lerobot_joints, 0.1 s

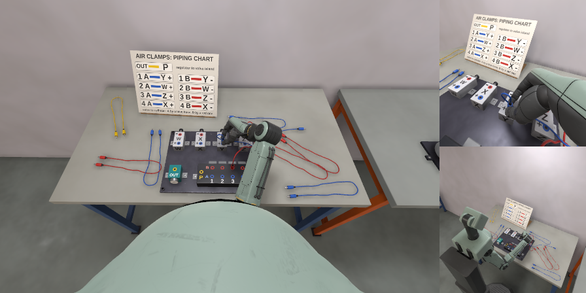R joints 21 13 106 38 -89 -6, 611 -19 83, -2 48 -87, 100 8 2, 1, tips 19 41 148, 22 69 150, 8 54 75, -13 52 67. Torso joints 673. Base. Head 0 56. Camera 101 0 782, 56 0 -83, 0 -100 0
{"j1.pos": 20.7, "j2.pos": 12.8, "j3.pos": 106.2, "j4.pos": 37.8, "j5.pos": -89.5, "j6.pos": -5.7, "grip.pos": 1, "thumb_x.pos": 19.4, "thumb_y.pos": 41.1, "thumb_z.pos": 148.5, "index_x.pos": 21.5, "index_y.pos": 69.0, "index_z.pos": 150.2, "middle_x.pos": 8.0, "middle_y.pos": 54.4, "middle_z.pos": 75.1, "ring_x.pos": -13.3, "ring_y.pos": 51.8, "ring_z.pos": 66.8, "t1.pos": 673.5, "forward.pos": 0.0, "left.pos": 0.0, "turn_left.pos": 0.0, "pan.pos": 0.1, "tilt.pos": 56.0}

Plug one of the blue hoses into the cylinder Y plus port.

{"j1.pos": 20.7, "j2.pos": 12.7, "j3.pos": 105.9, "j4.pos": 37.9, "j5.pos": -89.2, "j6.pos": -5.9, "grip.pos": 0, "thumb_x.pos": 20.4, "thumb_y.pos": 50.2, "thumb_z.pos": 145.8, "index_x.pos": 23.4, "index_y.pos": 58.4, "index_z.pos": 146.4, "middle_x.pos": 8.0, "middle_y.pos": 54.5, "middle_z.pos": 75.1, "ring_x.pos": -13.3, "ring_y.pos": 51.8, "ring_z.pos": 66.7, "t1.pos": 673.5, "forward.pos": -0.1, "left.pos": 0.0, "turn_left.pos": 0.0, "pan.pos": 0.1, "tilt.pos": 56.0}
